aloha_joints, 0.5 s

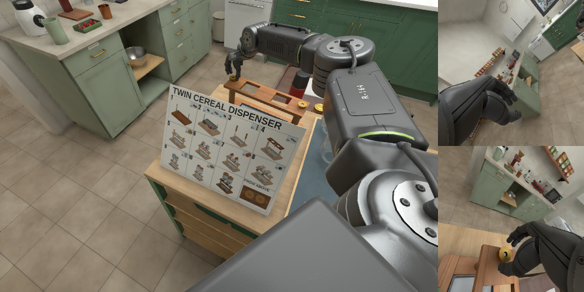R joints 90 50 -105 49 98 -42 3, 673 -460 195, -1 0 -100, 100 -7 -1, 40, tips 12 13 104, 20 65 105, 5 66 105, -8 34 56, -18 33 50. L joints 115 73 -93 97 102 -51 -9, 572 330 455, 36 -11 -93, -79 50 -36, 16, tips 13 -25 105, 20 -53 105, 5 -54 106, -8 -34 55, -18 -33 50. Torso joints 855. Base. Head -33 52. Camera 118 -40 638, 52 -33 -79, -54 -84 0
[2.006, 1.279, -1.624, 1.685, 1.783, -0.895, -0.153, 0.20, 0.013, -0.025, 0.105, 0.020, -0.053, 0.105, 0.005, -0.054, 0.106, -0.008, -0.034, 0.055, -0.018, -0.033, 0.050, 1.566, 0.877, -1.827, 0.862, 1.705, -0.729, 0.057, 0.50, 0.012, 0.013, 0.104, 0.020, 0.065, 0.105, 0.005, 0.066, 0.105, -0.008, 0.034, 0.056, -0.018, 0.033, 0.050, 0.855, 0.000, 0.000, 0.000, -0.567, 0.908]

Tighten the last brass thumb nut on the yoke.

[2.006, 1.279, -1.624, 1.685, 1.783, -0.895, -0.153, 0.21, 0.013, -0.024, 0.105, 0.020, -0.053, 0.105, 0.005, -0.053, 0.106, -0.008, -0.034, 0.055, -0.018, -0.033, 0.050, 1.539, 0.872, -1.821, 0.854, 1.706, -0.707, 0.055, 0.49, 0.012, 0.013, 0.105, 0.020, 0.065, 0.105, 0.005, 0.066, 0.105, -0.008, 0.034, 0.056, -0.018, 0.033, 0.050, 0.855, 0.000, 0.000, 0.000, -0.567, 0.907]
